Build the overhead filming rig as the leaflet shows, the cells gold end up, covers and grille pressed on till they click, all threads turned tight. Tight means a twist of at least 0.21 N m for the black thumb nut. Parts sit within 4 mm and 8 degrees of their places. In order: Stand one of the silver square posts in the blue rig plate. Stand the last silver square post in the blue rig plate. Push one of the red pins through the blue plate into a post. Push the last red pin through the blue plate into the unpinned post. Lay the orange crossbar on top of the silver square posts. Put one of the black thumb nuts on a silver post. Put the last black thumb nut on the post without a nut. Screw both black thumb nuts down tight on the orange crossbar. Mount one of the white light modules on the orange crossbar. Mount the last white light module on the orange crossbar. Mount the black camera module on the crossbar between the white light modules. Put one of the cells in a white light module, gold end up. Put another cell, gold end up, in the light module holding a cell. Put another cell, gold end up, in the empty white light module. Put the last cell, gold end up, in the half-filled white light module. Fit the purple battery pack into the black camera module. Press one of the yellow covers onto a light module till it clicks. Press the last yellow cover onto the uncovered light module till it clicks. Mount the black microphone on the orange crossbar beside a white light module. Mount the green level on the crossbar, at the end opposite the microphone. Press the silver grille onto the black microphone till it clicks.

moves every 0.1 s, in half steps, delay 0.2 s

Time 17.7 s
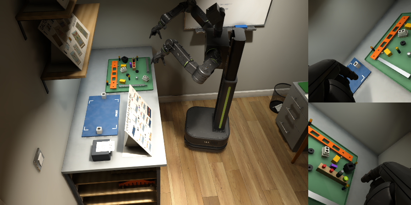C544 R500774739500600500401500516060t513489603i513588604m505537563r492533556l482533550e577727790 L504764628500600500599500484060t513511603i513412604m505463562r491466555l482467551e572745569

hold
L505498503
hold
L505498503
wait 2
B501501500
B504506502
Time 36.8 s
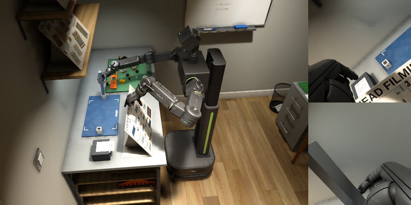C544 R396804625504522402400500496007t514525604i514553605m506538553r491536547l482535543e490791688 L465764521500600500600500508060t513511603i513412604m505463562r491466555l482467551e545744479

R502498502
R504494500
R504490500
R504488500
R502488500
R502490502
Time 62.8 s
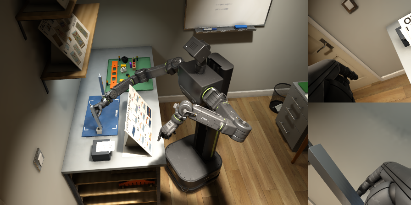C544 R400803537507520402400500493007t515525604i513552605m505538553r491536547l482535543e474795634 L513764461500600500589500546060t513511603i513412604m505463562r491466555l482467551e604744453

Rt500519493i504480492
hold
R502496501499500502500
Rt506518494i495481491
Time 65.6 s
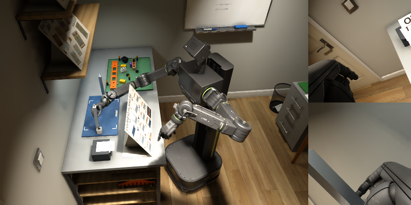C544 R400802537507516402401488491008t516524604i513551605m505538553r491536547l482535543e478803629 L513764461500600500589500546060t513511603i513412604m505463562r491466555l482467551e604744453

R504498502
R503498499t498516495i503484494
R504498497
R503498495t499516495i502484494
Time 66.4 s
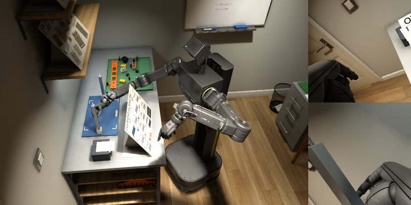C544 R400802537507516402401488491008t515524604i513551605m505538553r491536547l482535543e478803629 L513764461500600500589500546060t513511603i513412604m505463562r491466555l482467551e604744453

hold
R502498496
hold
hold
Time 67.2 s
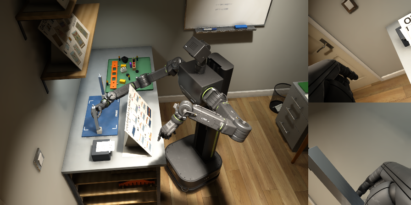C544 R400802535507516402401488491008t514524604i513551605m505538553r491536547l482535543e478803627 L513764461500600500589500546060t513511603i513412604m505463562r491466555l482467551e604744453

R506498505
R506498505
R506498505
R506498505
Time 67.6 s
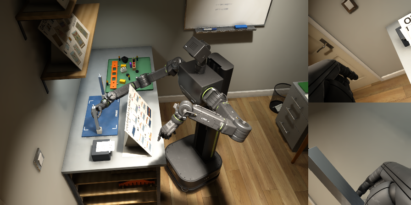C544 R400802535507516402401488491008t514524604i513551605m505538553r491536547l482535543e478803628 L513764461500600500589500546060t513511603i513412604m505463562r491466555l482467551e604744453

R507498504
R507498504t500515495
hold
hold
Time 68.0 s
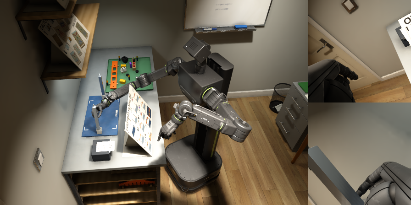C544 R401803535507516402401488491008t514524604i513551605m505538553r491536547l482535543e478803629 L513764461500600500589500546060t513511603i513412604m505463562r491466555l482467551e604744453

hold
hold
hold
hold
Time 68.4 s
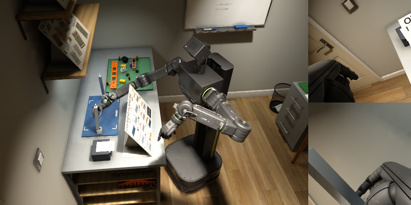C544 R401803536507516402401488491008t512524604i513551605m505538553r491536547l482535543e478803629 L513764461500600500589500546060t513511603i513412604m505463562r491466555l482467551e604744453

R503496504
R500496504496500498500
R498496508494502495500
R495498509491502491500
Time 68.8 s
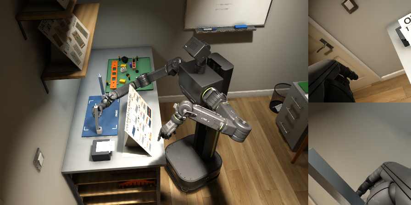C544 R401803536507516402401488491008t512524604i513551605m505538553r491536547l482535543e478803629 L513764461500600500589500546060t513511603i513412604m505463562r491466555l482467551e604744453

R495496511490502488500
R494496512489502487500
R493498514486504484500
R492500516484504483500
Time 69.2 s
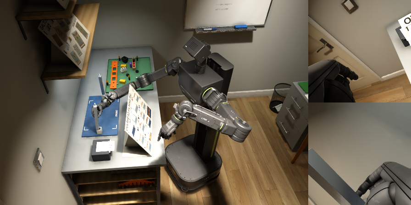C544 R400802537507512401401492492008t512524604i513551605m505538553r491536547l482535543e478804629 L513764461500600500589500546060t513511603i513412604m505463562r491466555l482467551e604744453

R489500517484504483500
R489502517484504483500
R489502517484504483500
R492504516483504485500
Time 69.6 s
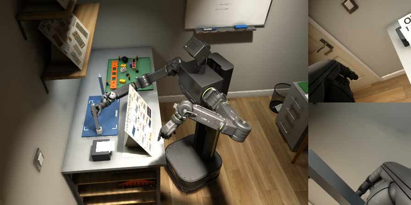C544 R399802539506504400400500494008t512524604i513551605m505538553r491536547l482535543e479805629 L513764461500600500589500546060t513511603i513412604m505463562r491466555l482467551e604744453

R493504514485504486500
R494504512489504487500
R495502509491502491500
R496500507494502495500
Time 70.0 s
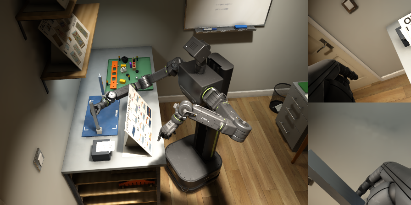C544 R397803541504495400400508496008t512524604i513551605m505538553r491536547l482535543e480807628 L513764461500600500589500546060t513511603i513412604m505463562r491466555l482467551e604744453

Rt503516495i502486495
R501498503
R504498502498500499500
hold
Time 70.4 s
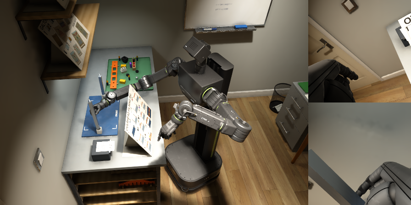C544 R396803542503491400401512496008t512524604i513551605m505538553r491536547l482535543e481808627 L513764461500600500589500546060t513511603i513412604m505463562r491466555l482467551e604744453

hold
hold
hold
R504498502
R504500502
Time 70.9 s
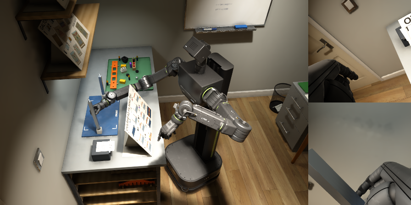C544 R396803542503490401401513496008t512524604i513551605m505538553r491536547l482535543e481808627 L513764461500600500589500546060t513511603i513412604m505463562r491466555l482467551e604744453

R505500503
R505502503
hold
R503502504
R500502504
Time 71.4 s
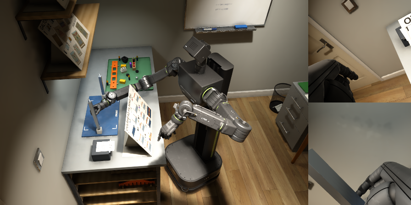C544 R396804542502490401401513496008t512524604i513551605m505538553r491536547l482535543e481808627 L513764461500600500589500546060t513511603i513412604m505463562r491466555l482467551e604744453

R497502505
R495500506
R495500506
hold
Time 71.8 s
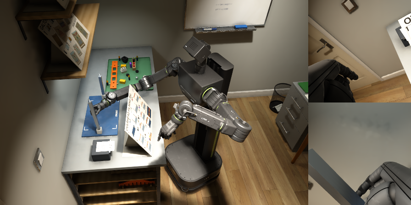C544 R396804543503490401401513496008t512524604i513551605m505538553r491536547l482535543e481809627 L513764461500600500589500546060t513511603i513412604m505463562r491466555l482467551e604744453

R497498505
R498498504
hold
hold
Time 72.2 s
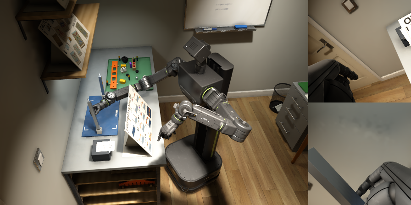C544 R395804543503490401401513496008t513524604i513551605m505538553r491536547l482535543e481809626 L513764461500600500589500546060t513511603i513412604m505463562r491466555l482467551e604744453

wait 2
R504498500502500501500
R505498498504500505500
R506496496508500506500
R507496495509500509500
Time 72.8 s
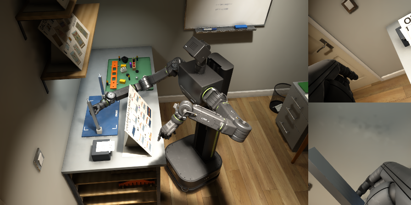C544 R395804543503490401401513496008t513524604i513551605m505538553r491536547l482535543e481809626 L513764461500600500589500546060t513511603i513412604m505463562r491466555l482467551e604744453

R511494492511500510500
R512494490512498511500e490486511
R512494490512498511500
R512496490512498511500
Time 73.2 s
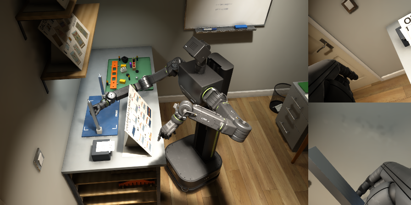C544 R396805542503495400400509497008t513524604i513551605m505538553r491536547l482535543e481808627 L513764461500600500589500546060t513511603i513412604m505463562r491466555l482467551e604744453

R512496490513498509500
R512496490513498509500
R510496489512500511500
R512496490512500511500
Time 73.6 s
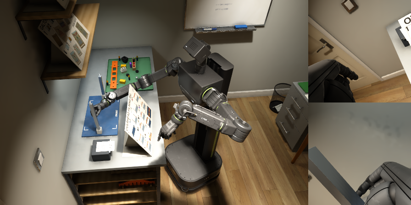C544 R397804540504502400400504496008t513524604i513551605m505538553r491536547l482535543e479806629 L513764461500600500589500546060t513511603i513412604m505463562r491466555l482467551e604744453

R511496492511500510500
R510496494510500507500
hold
R505498498
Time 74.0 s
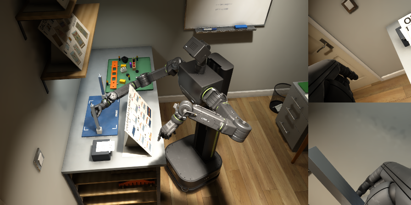C544 R399804538504509400400498496008t513524604i513551605m505538553r491536547l482535543e478803630 L513764461500600500589500546060t513511603i513412604m505463562r491466555l482467551e604744453

hold
hold
hold
R502500501
R503506499502500501500
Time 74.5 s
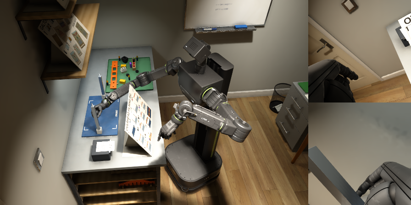C544 R399805538503512401400497496008t513524604i513551605m505538553r491536547l482535543e477802631 L513764461500600500589500546060t513511603i513412604m505463562r491466555l482467551e604744453

R504510500
R504512500
R504512500
R504514502501498503500
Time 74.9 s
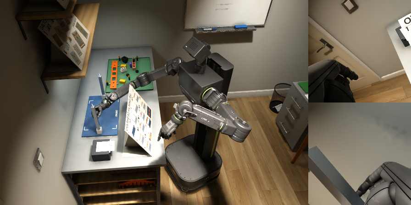C544 R399806538503513401400496496008t513524604i513551605m505538553r491536547l482535543e477802631 L513764461500600500589500546060t513511603i513412604m505463562r491466555l482467551e604744453

R504514502
R504514502
R504514500
R504512500502500501500
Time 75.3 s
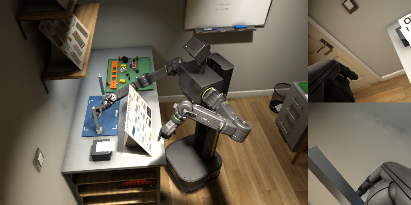C544 R399808538504513401400496495008t513524604i513551605m505538553r491536547l482535543e479805629 L513764461500600500589500546060t513511603i513412604m505463562r491466555l482467551e604744453

R504512500
R504512502
R504512502
R504512502
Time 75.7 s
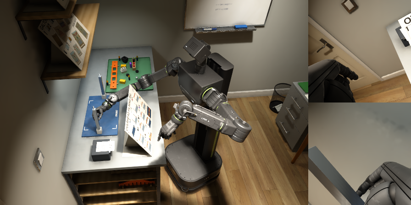C544 R400811537504514401400495495008t513524604i513551605m505538553r491536547l482535543e480806628 L513764461500600500589500546060t513511603i513412604m505463562r491466555l482467551e604744453

R502510501502500501500
R502508501
R502502501
hold
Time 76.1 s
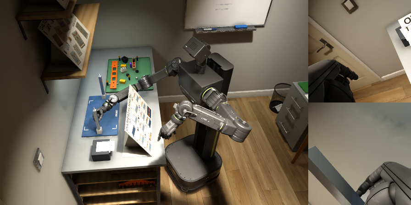C544 R400813537504514401400495495008t513524604i513551605m505538553r491536547l482535543e481808627 L513764461500600500589500546060t513511603i513412604m505463562r491466555l482467551e604744453

hold
Rt500510497i501491497 L477490518508496506500t500496501i499505501e485480503
R502498501499500497500t500502500i500498500 L454482533514492512500t500490501i499510501e471460508
Rt500499500i500501500 L427472550521486520500t500488501i500512500e456444511
R501500503500500500500t500498500i500501500 L413468559527484523500t500487500i500508499e444444512
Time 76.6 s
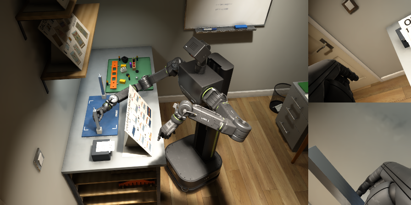C544 R400813537504515401400495495008t513524604i513552605m505538553r491536547l482535543e481808627 L512764462499600502588500547056t513508604i513416606m505463562r491466555l482467551e603744453

R503500504t500498500i500501500 L413468559526482524500t500488500i500509499e442452513
R504498506t500498500i500502500 L422470555525484522500t500488500i500512500
R502494519t500495500i500507500m500499502r500500501l500500501 L440476543519488519500t500488500i500512500
R502490535t500496500m500498504r500499503l500499503 L454480533515490514500t500491499i501509499m500500499l501500499
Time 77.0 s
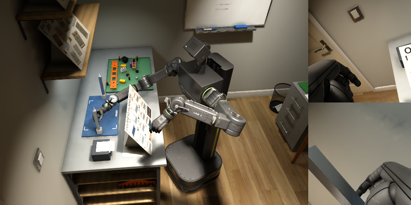C544 R400814537504515401400495495012t513522604i513554606m505538553r491536547l482535543e481808627 L498759471487598514584503554033t513492605i513430605m505463562r491466555l482467551e596735455

R506484546t500498500m500499506r500499506l501498505 L473488522t500502500i500501500m501500500
R513474554504498502500m500499506r500499505 Lt499500500i500501500
R530456560507494504500m500501505l500500503 L497496505503500504500t500493499i500507499
R548436565514492507500r500500502l500500502e493432611 L501498503t502477494i503522494m500500498r500500498l500500498
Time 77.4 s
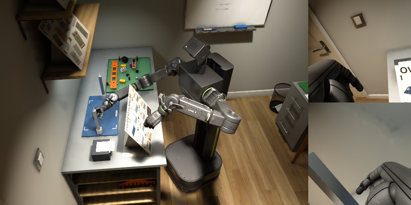C544 R400812542504515401400495495018t513518604i513561606m505536558r491534551l482533547e481807631 L490756476479596521581504559021t513485604i513439605m505463562r491466555l482467550e590732457

R565416570521486511500e491398628 Lt500499500i499499500m499500500r500500501l500500501
R580404572530482516500m500500501r500500502l501500501 Lr500500501l500500501
R589398573539478520500 Li498488503m500500501
R593394568547474522500l500500501
